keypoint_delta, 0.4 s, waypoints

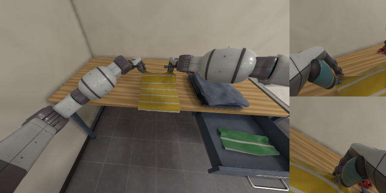R 200 401 691, -3 92 40, 8 -40 91, 0, tips 18 48 154, 30 60 154, 6 64 154. L -14 405 703, 39 85 34, -7 40 -92, 0, tips 21 -54 153, 35 -65 155, 5 -59 154. Base. Head 5 45. Camera 1327, 0 71 71, 100 0 0

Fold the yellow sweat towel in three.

R499503491501499504501499503t507534486i498481492m501490495 L499502491500499502501499502t503471487i494520491m502509495 B500500500
